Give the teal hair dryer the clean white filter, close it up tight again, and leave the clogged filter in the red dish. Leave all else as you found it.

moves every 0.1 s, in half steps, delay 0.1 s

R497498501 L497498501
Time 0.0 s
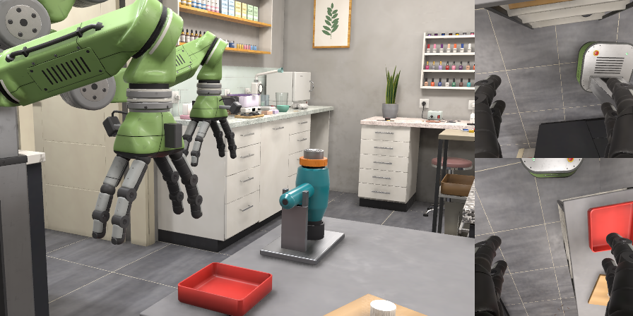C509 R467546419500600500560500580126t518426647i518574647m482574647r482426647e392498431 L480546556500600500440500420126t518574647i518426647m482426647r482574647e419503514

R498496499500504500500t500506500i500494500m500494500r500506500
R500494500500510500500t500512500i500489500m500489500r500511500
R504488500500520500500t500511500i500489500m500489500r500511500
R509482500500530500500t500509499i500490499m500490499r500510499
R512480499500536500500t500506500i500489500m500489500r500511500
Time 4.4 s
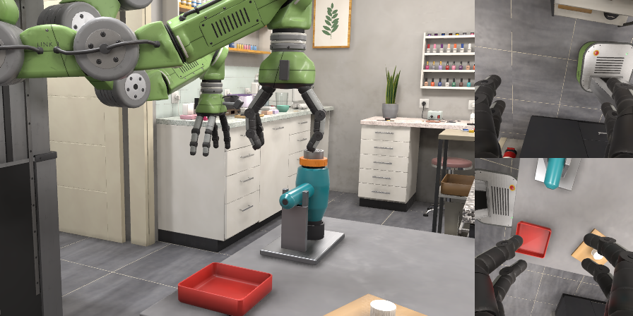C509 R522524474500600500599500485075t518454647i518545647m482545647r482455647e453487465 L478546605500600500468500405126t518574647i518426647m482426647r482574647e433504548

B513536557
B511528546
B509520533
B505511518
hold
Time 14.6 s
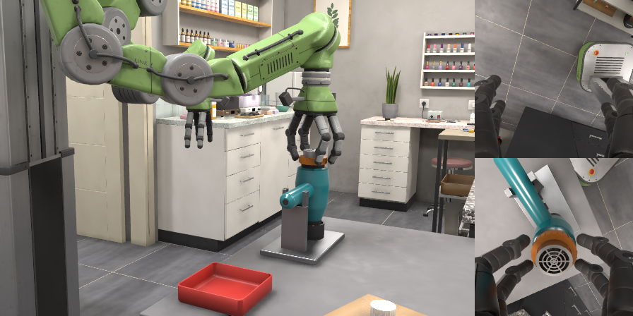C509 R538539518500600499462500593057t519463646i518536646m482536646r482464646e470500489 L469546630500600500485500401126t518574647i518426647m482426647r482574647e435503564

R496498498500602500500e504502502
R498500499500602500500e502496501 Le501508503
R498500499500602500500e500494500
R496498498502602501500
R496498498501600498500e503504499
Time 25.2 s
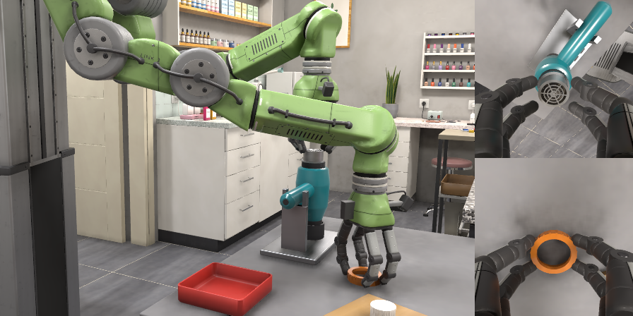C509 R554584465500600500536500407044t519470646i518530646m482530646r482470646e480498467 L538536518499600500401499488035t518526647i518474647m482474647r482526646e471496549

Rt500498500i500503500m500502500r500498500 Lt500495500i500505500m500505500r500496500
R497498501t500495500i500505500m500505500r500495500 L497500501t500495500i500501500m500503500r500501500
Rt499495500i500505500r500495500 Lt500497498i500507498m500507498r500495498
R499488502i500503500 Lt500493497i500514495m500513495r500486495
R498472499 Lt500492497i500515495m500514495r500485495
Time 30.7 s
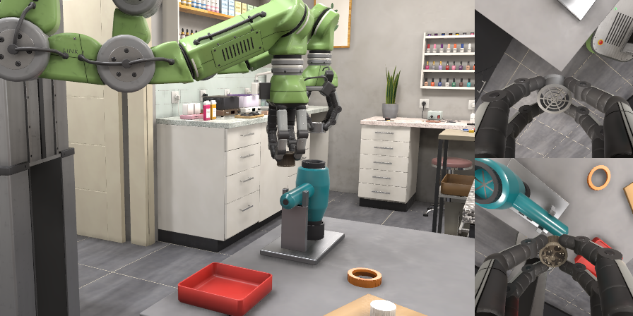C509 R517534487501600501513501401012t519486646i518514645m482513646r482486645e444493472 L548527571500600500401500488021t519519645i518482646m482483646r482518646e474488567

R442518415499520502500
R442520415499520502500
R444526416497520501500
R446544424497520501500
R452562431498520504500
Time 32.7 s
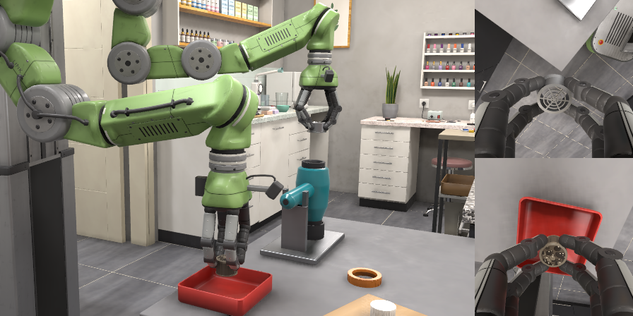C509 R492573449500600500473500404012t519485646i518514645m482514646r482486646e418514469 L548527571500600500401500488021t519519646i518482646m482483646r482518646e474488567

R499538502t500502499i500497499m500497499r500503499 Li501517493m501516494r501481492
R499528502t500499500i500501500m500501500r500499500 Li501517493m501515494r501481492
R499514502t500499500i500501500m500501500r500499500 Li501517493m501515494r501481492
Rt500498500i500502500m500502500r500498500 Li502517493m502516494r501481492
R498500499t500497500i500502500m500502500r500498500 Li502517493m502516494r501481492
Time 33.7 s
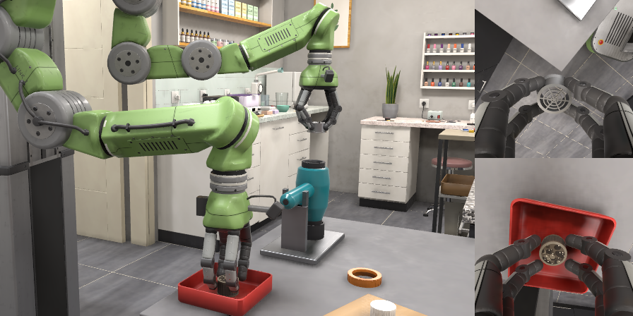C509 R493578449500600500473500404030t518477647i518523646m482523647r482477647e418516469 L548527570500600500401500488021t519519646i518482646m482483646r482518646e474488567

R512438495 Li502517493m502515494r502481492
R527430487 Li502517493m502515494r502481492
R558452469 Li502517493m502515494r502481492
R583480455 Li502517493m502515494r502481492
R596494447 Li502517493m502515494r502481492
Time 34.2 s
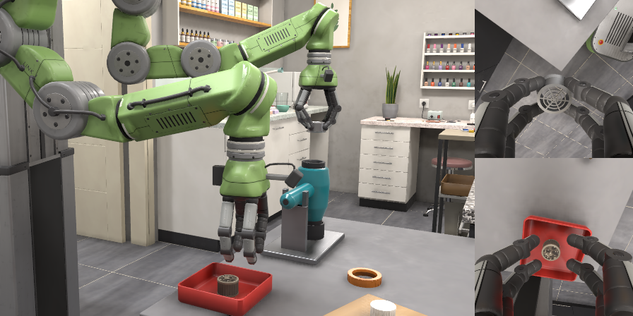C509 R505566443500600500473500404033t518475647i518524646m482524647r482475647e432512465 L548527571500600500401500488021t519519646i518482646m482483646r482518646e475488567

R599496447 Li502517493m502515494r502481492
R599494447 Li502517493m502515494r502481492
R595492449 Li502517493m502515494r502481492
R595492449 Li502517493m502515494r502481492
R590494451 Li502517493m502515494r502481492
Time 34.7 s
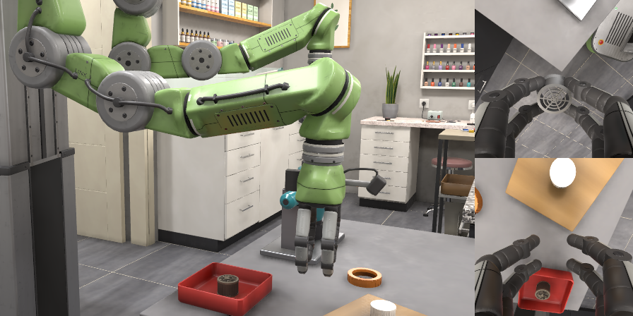C509 R529565430498600501472500404033t518475647i518524646m482524647r482475647e454507456 L548527570500600500401500488021t519519646i518482646m482483646r482518646e474488567

R571494462 Li502517493m502515494r502481492
R548496475 Lt499490496i502517493m502515494r502481492
R521498488 Li502517493m502515494r502481492
R504498497 Li502517493m502515494r502481492
Li502518493m502516494r502481492
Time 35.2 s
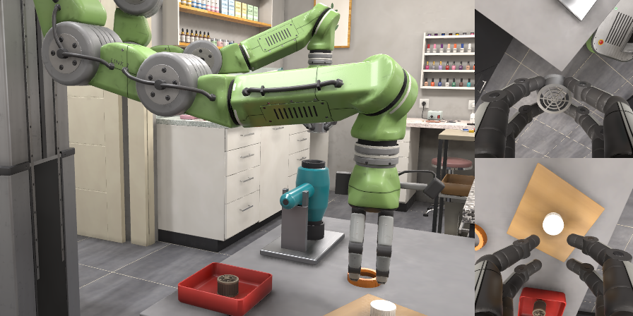C509 R543564423499600500472500404033t518475647i518524646m482524647r482475647e471500449 L548527570500600500401500488021t519519646i518482646m482483646r482518646e474488567

Li502518493m502516494r502481492
Li502517493m502516494r502481492
Li502517493m502515494r502481492
R499500502 Li502517493m502515494r502481492
R499502502 Li502518493m502516494r502481492
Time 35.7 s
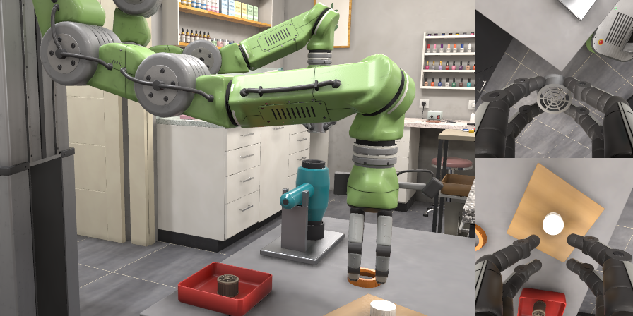C509 R543564423500600500473500404033t518475647i518524646m482524647r482475647e471501450 L548527570500600500401500488021t519519646i518482646m482483646r482518646e474488567

R499500502 Li502518493m502516494r502481492
Li502518493m502515494r502481492
Li502517493m502515494r502481492
Li502517493m502515494r502481492
R503506499 Li502518493m502516494r502481492
R511518496 Li502518493m502516494r502481492
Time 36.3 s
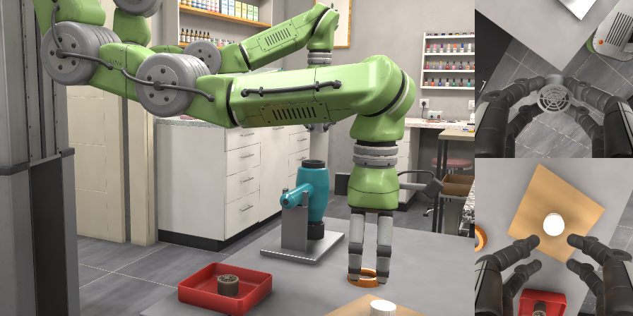C509 R544565423500600500473500404033t518475647i518524646m482524647r482475647e471501449 L548527570500600500401500488021t519519646i518482646m482483646r482518646e474488567

R519534494 Li502518493m502515494r502481492
R524548492 Li502517493m502515494r502481492
R521550495t500506500i500495500m500494500r500506500 Li502517493m502515494r502481492
R510540498i500490500 Li502518493m502515494r502481492
R500526500t500506500i500495500m500494500r500506500 Li502518493m502515494r502481492
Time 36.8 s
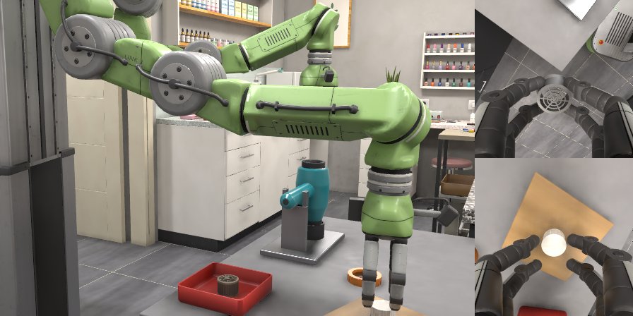C509 R549576422499600500472500404028t518479647i518522646m482522647r482478647e478500447 L548527570500600500401500488021t519519646i518482646m482483646r482518646e474488567

Rt500506500i500495500m500494500r500506500 Li502518493m502515494r502481492
Rt500502499i500498499m500497499r500503499 Li502517493m502515494r502481492
Rt500506498i500490497m500490497r500510497 Li502517493m502515494r502481492
Rt500511495i500484494m500484493r500516493 Li502518493m502515494r502481492
Rt500514495i500481493m500481492r500519492 Li502518493m502515494r502481492
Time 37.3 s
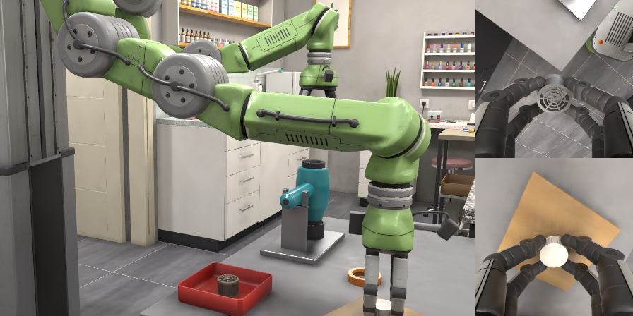C509 R549578422500600500473500404016t518484646i518516646m482516646r482484646e478501447 L548527570500600500401500488021t519519646i518482646m482483646r482518646e474488567

R500488500i500483493 Li502518493m502515494r502481492
R498470499t500511495 Li502518493m502515494r502481492
R495446511m500485493r500516493 Li502518493m502515494r502481492
R491424531t499509496m500486494r500514494 Li502518493m502515494r502481492
R485420557 Li502518493m502515494r502481492
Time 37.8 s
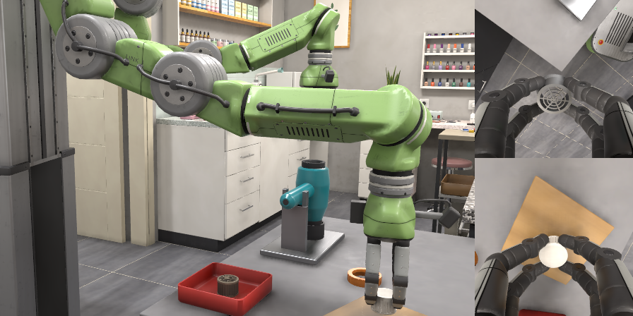C509 R549570423500600500472500404010t520487645i518513646m482513645r482487645e475500449 L548527570500600500401500488021t519519646i518482646m482483646r482518646e474488567

R482432580 Li502518493m503515494r502481492
R479444595t498510495r500516493 Li502518493m503515494r502481492
R479446599 Li503518493m503515494r502481492
R478446601 Li503518493m503515494r502481492
R479446599 Li503518493m503515494r503481492
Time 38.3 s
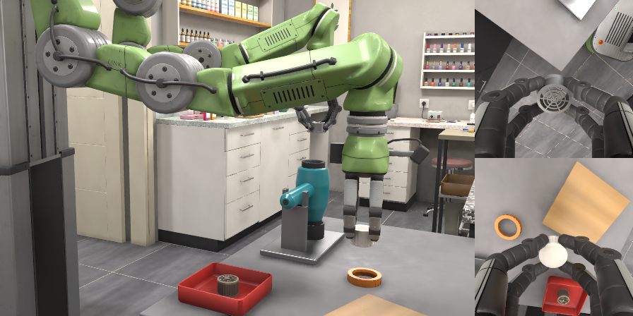C509 R544553446501600500473500404011t519487645i518513646m482513645r482486645e467500461 L548527571500600500401500488021t519519646i518482646m482483646r482518646e474488567

R477446598 Li503518493m503515494r503481492
R477446598i501483492m501486494r501516494 Li503518493m503515494r503481492
R477452603 Li503518493m503515494r503481492
R477460605 Li503518493m503515494r503481492
R477466607 Li503518493m503515494r503481492
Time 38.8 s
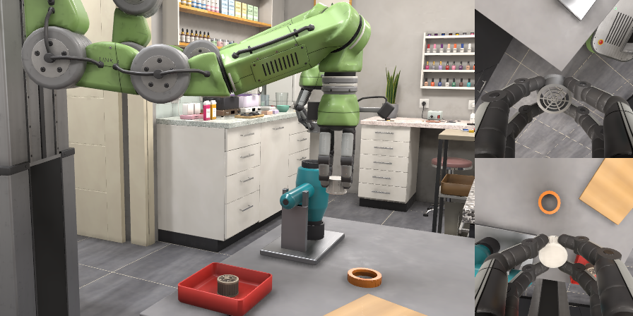C509 R539539473501600500472500404011t519486645i518513645m482512645r482486646e463495471 L548527571500600500401500488021t519519646i518482646m482483646r482518646e474488567

R477470607 Li503518493m503515494r503481492
R477476609 Li503518493m503515494r503481492
R475480608e498482539 Li503518493m503515494r503481492
R476484606i501483492m501486494r501516493e500480540 Li503518493m503515494r503481492
R476486606e503488542 Li503518493m503515494r503481492
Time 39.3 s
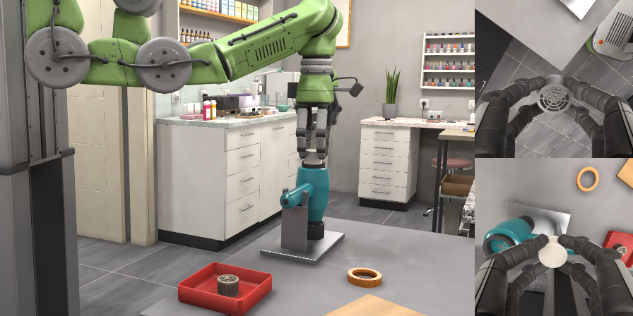C509 R533533499500600499473499404011t519486645i518513645m482512645r482486646e462492479 L548527571500600500401500488021t519519646i518482646m482483646r482518646e474488567

R478492592i501483492m501486494r501516493e505496538 Li503518493m503515494r503481492
R485494566i501483492m501486494r501516493e504496529 Li503518493m503515494r503481492
R490496538i501483492m501486494r501516493 Li503518493m503515494r503481492
R494498513i501483492m501486494r501516493 Li503518493m503515494r503481492
Ri502483492m502486494r502516493 Li503518493m503515494r503481492
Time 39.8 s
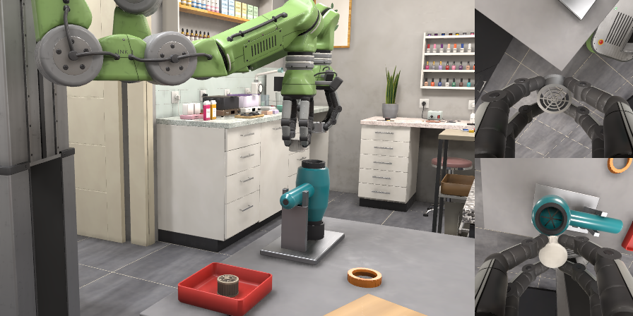C509 R529531521500600499472499404011t519486645i518513645m482512645r482486645e462490488 L548527571500600500401500488021t519519646i518482646m482483646r482518646e474488567

R497498496i502483492m502486494r502516493 Li503518493m503515494r503481492
Ri502483492m502486494r502516493 Li503518493m503515494r503481492
Ri502483492m502486494r502516493 Li503518493m503515494r503481492
Ri502483492m502486494r502516493 Li503518493m503515494r503481492
R496498498i502483492m502486494r502516493 Li503518493m503515494r503481492
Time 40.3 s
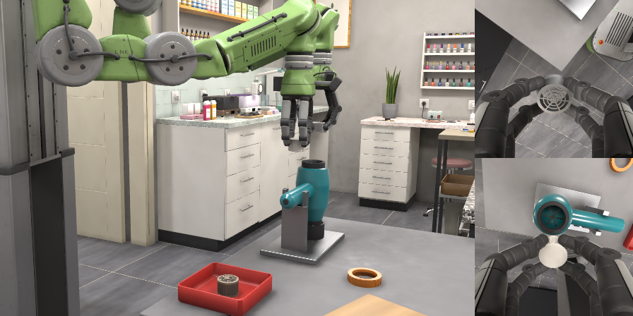C509 R529531521500600500473500404011t519486645i518513645m482512645r482486645e462490488 L548527571500600500401500488021t519519646i518482646m482483646r482518646e474488567

Ri502483492m502487494r502516493 Li503518493m503515494r503481492
Ri502483492m502487494r502516493 Li503518493m503515494r503481492
R497498496i502483492m502487494r502516493 Li503518493m503515494r503481492
Ri502483492m502487494r502516493 Li503518493m503515494r503481492
Ri502483492m502487495r502516494 Li503518493m503515494r503481492
R504500496502500496500i502483492m502487495r502516494 Li503518493m503515494r503481492
R511504492503500490500i502483492m502487495r502516494 Li503518493m503515494r503481492
R521510488505500485500t498510496i502483492m502486494r502516493 Li503518493m503515494r503481492
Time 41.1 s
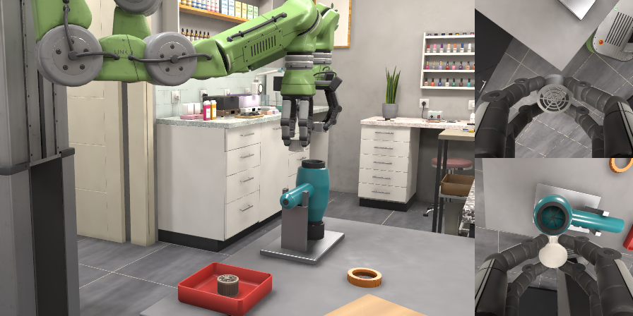C509 R530531521502600501473501404011t519486645i518513645m482513645r482486646e462492488 L548527571500600500401500488021t519519646i518482646m482483646r482518646e474488567

R530512484510500480500i502483492m502486494r502516493 Li503518493m503515494r503481492
R530512486509500482500i502483492m502486494r502516493 Li503518493m503515494r503481492
R521510488505500485500i502483492m502486494r502516493 Li503518493m503515494r503480491
R510508494i502483492m503487494r502516493 Li503518493m503515494r503480491
R499510497502500496500i502483491m503487494r503516493 Li503518493m503515494r503481492
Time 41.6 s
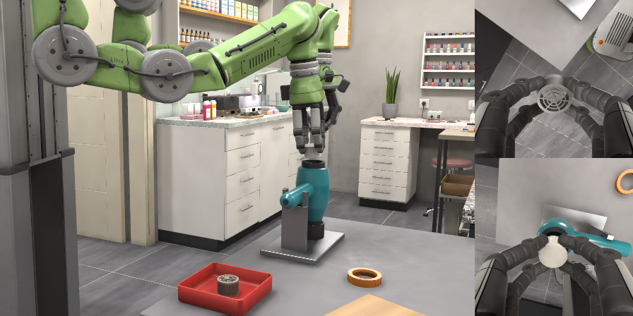C509 R537534518516599507474511404011t519486646i518513645m482513645r482486646e460499485 L548527571500600500401500488021t519519646i518482646m482483646r482518645e474488567

R495508497i503483491m503487494r503516493 Li503518493m503516494r503481492
R493504496500500500500i503483492m503487495r503516493 Li503518493m503516494r503481492
R495502497496500507500i503483492m503487494r503516493 Li503518493m503515494r503481492
R498504499494500517500i503483492m503487494r503516493 Li503518493m503515494r503481492
R504506502493500519500i503483492m503487494r503516493 Li503518493m503515494r503481492
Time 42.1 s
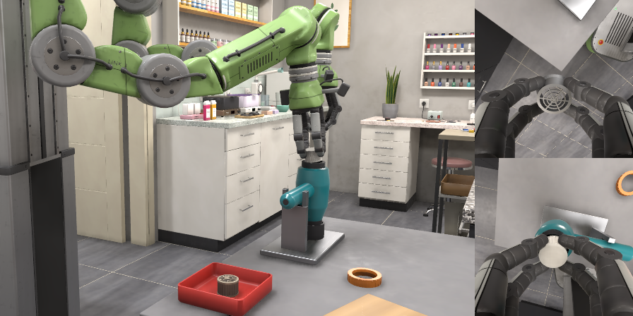C509 R537536517513599505473509404011t519486646i518513645m482513645r482486646e463497486 L548527571500600500401500488021t519519646i518482646m482483646r482518645e474488567

R505508503492500516500i503483492m503487495r503516493 Li503518493m503516494r503481492
R504508500494500513500i503483492m503487495r503516493 Li503518493m503516494r503481492
R500504500498500508500i503483492m503487495r503516493 Li503518493m503515494r503481492
Ri503483492m503487494r503516493 Li503518493m503515494r503481492
R497498496500500500500i503483492m503487494r503516493 Li503518493m503515494r503481492
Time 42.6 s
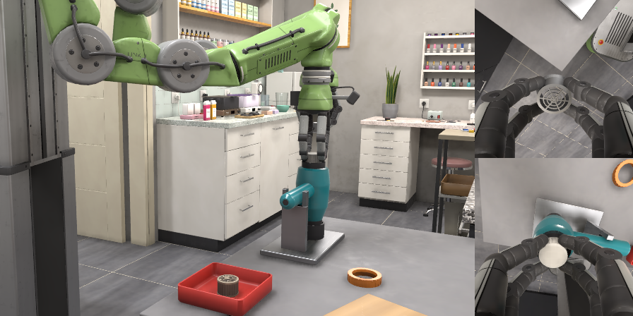C509 R538539518500600500473500404011t519486645i518513645m482513645r482486646e468493488 L548527571500600500401500488021t519519646i518482646m482483646r482518645e474488567

Ri503483492m503487494r503516493 Li503518493m503516494r503481492
Ri503483492m503487495r503516493 Li503518493m503516494r503481492
R498500499t499508497i502487494m502490496r502512495 Li503518493m504515494r503481492
Rt499503499i501495499m501497499r501504499 Li503518493m504515494r503481492
R498500499t500499500i500501500m500501500r500499500 Li504518493m504515494r503481492
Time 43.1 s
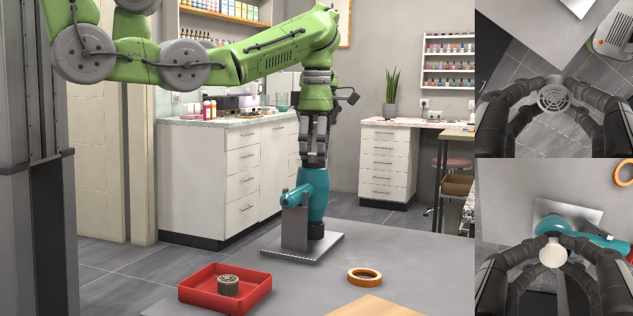C509 R538539518500600500473500404012t519486646i518514645m482513645r482486646e468493488 L548527571500600500401500488021t519519646i518482646m482483646r482518645e474488567

R496500498t500499500i500501500m500501500r500499500 Li504518493m504516494r503481492
Rt500498500i500502500m500502500r500498500 Li504518493m504516494r503481492
Rt499498500i500502500m500502500r500498500 Li504518493m504515494r503481492
R499498497 Li504518493m504515494r504481492
R498484499t499491500i500508500m500509500r500492500 Li504518493m504515494r504481492
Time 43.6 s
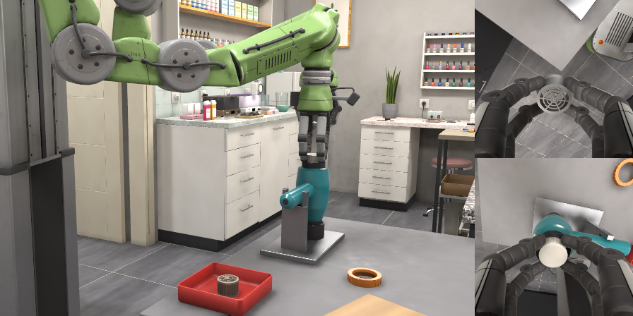C509 R538539518500600500473500404018t519483646i518517646m482516646r482483646e468493488 L548527571500600500401500488021t519519646i518482646m482483646r482518645e474488567

R497468496t499483500i500516500m500517500r500484500 Li504518493m504516494r504481492
R499450488t500480500i500520500m500521500r500480500 Li504518493m504516494r504481492
R502444474t500488500i500514500m500514500r500487500 L496498496i504518493m504515494r504481492
R507462441t500496500 L492498480i504518493m504515494r504481492
R513490408i500502501m500502501 L487498460i504518493m504516494r504481492
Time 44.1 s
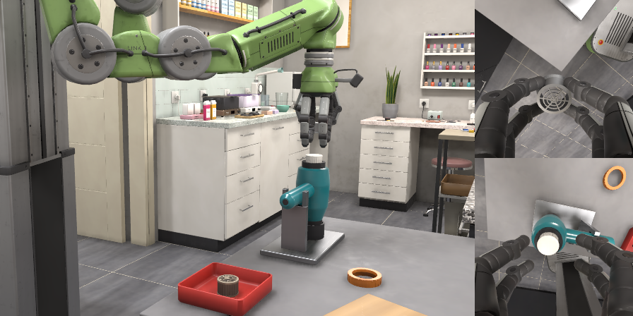C509 R539528512500600500473500404058t518463646i518537646m482536646r482464646e469487486 L547527569500600500401500488021t519519646i518482646m482483646r482518645e474488567

R517510394 L480498429i504518493m504516494r504481492
R516522396 L473498406i504518493m504515494r504481492
R515538403 L470498395i504518493m504515494r504481492
R515552409 L468500394i504518493m504516494r504481492
R513566421 L468502394i504518493m504516494r504481492e488500467
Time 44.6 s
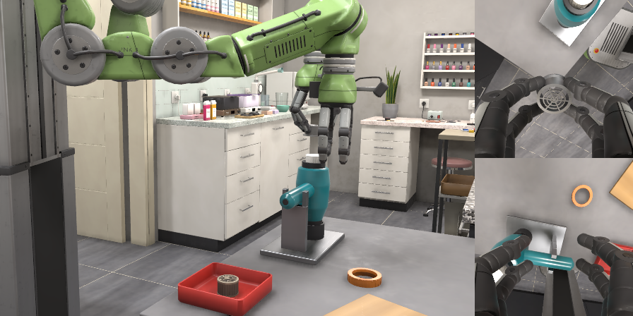C509 R544535487500600501473501404058t518463646i518537647m482537647r482463646e469489476 L542527548500600500401500488021t519519646i518482646m482483646r482518645e470490561

R509576433e503524486 L472500401i504518493m504516494r504481492e494500468
R508586444e497510487 L478500424i504518493m504515494r504481492e499502475
R506592452 L485498450498502499500i504518493m504515494r504481492
R505594458 L490498475i504518493m504516494r504481492
R505590464 Li504518493m504516494r504481492
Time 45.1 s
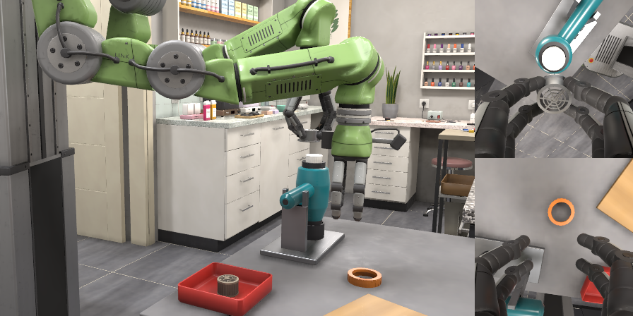C509 R547560470499600501473500404058t518463646i518537647m482537647r482463646e470497468 L536528527500600500401500489021t519519646i518482646m482483646r482518645e468491553

R502570479 Li504518493m504516494r504481492
R498546495 Li504518493m504515494r504481492
R499522502 Li504518493m504515494r504481492
Li504518493m504516494r504481492
R497498501 Li504518493m504516494r504481492
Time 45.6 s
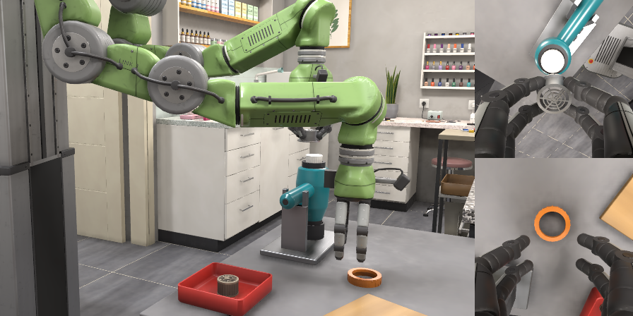C509 R548571467500600500473500404058t518463646i518537647m482537647r482463646e471501467 L536528527500600500401500489021t519519646i518482646m482483646r482518645e468491553

Li504518493m504516494r504481492
Li504518493m504516494r504481492
Li504518493m504516494r504481492
R499498502 L499500502i504518493m504516494r504481492
Li504518493m504516494r504481492
Li504518493m504516494r504481492
Li504518493m504516494r504481492
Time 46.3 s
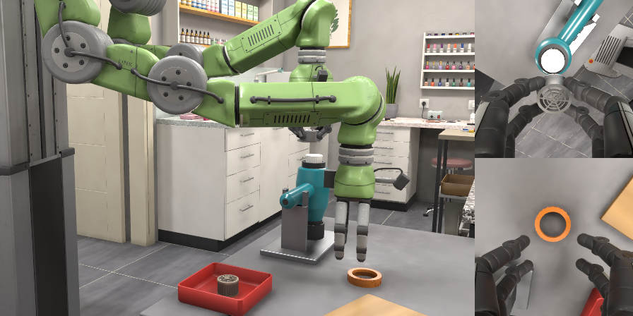C509 R548571467500600500473500404058t518463646i518537647m482537647r482463646e471501467 L537528527500600500401500489021t519519646i518482646m482483646r482518645e468491553

Li504518493m504516494r504481492
Li504518493m504516494r504481492
R503504499e509506500 L497500496499500497500i504518493m504516494r504481492
R513516497 L497504492496500494500i504518493m504516494r504481492
R521530495 L496510482493500487500i504518493m504516494r504481492
R529540492 L495516470490500479500i504518493m504516494r504481492
R523544494t500505501i500495500m500495500r500505501 L496518469489500477500i504518493m504516494r504481492
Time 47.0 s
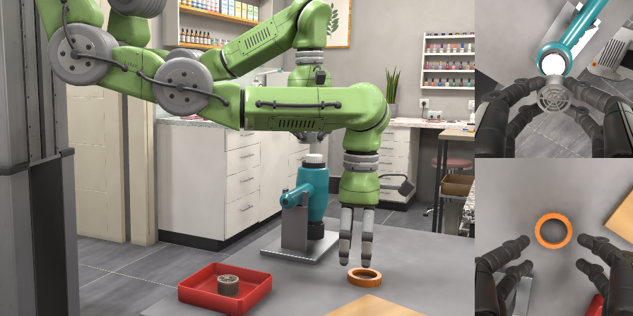C509 R552576466500600500473500404058t518463646i518537647m482537647r482463646e476501467 L536529524507600496401507489021t519519646i518482646m482483646r482518645e465499553

R511538496t500510501 L496514473492500480500i504518493m504516494r504481492
R500524500t500505500i500495500m500495500r500505500 L495510484495500488500i504518493m504516494r504481492
R496508500t500505500i500495500m500495500r500505500 L495510493496500494500i504518493m504516494r504481492
Rt500501500i500495500m500499500r500505500 L498508499i504518493m504516494r504481492
R497500501t500506499i500493499m500493499r500507499 L503506499i504518493m504516494r504481492
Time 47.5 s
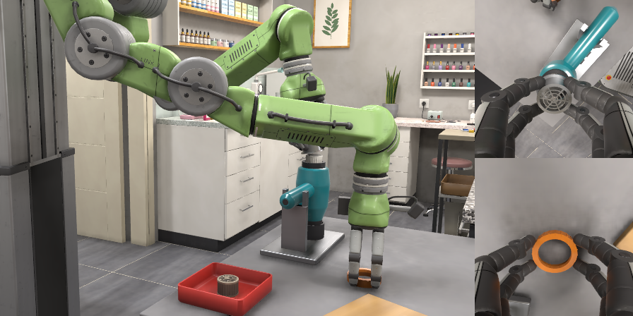C509 R554583465500600500473500404045t518470647i518531647m482532647r482469647e479502467 L536533519520598491402519488021t519519646i518482646m482483646r482518645e461507554

Rt500511496i500486496m500485496r500514496 L506506496502500505500i504518493m504516494r504481492
Rt500516495i500480494m500478494r500520494 L509504496506500514500i504518493m504516494r504481492
R498492499t500514496 L506504496510500521500i504518493m505516494r504481492
R498476499 L503506499511500523500i504518493m505516494r504481492
R498466499 L500508500509500518500i504518493m505516494r504481492
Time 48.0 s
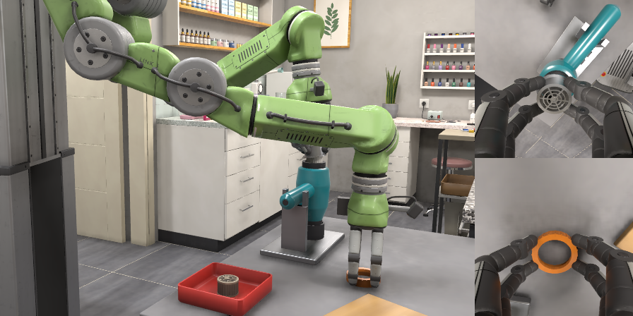C509 R554583465500600500473500404040t519473646i518529646m482531646r482471646e478501467 L538535518508600496401508489021t519519646i518482646m482483646r482518645e468500550

R497464501 L498508499505500512500i505518493m505516494r504481492
R497472501 L496506500504500506500i505518493m505516494r504481492
R497484501 L497502501i505518493m505516494r504481492
Li505518493m505516494r504481492
Li505518493m505516494r504481492
